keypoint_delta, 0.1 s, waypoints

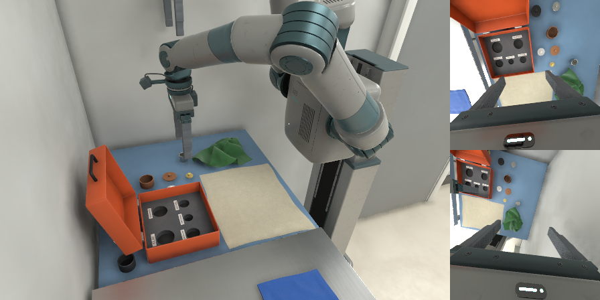R -168 235 1067, 0 100 0, -39 0 92, 128. L -115 488 736, 0 100 0, -31 0 95, 109. Base. Camera 749, 1 57 82, 100 -2 0

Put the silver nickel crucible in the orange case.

R499500501500501499500501499 L485549593504501483493501517 B501500500
